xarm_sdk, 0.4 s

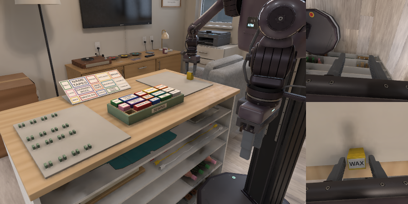R 35 -637 58, 0 0 -100, 41 -91 0, 51. L 389 297 168, 0 0 -100, 91 41 0, 51. Base. Camera 737 601 467, -30 -86 -41, -94 33 0
right.set_servo_cartesian([34.6, -637.4, 58.3, -179.9, 0.1, 24.5])
right.set_gripper_position(392)
left.set_servo_cartesian([388.7, 297.2, 167.7, -179.8, 0.0, 114.4])
left.set_gripper_position(392)
base.move(0.0, 0.0, 0.0)

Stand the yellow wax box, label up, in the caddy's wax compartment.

right.set_servo_cartesian([34.4, -636.4, 58.5, -180.0, 0.0, 24.5])
right.set_gripper_position(261)
left.set_servo_cartesian([388.8, 297.2, 167.6, -179.8, 0.0, 114.4])
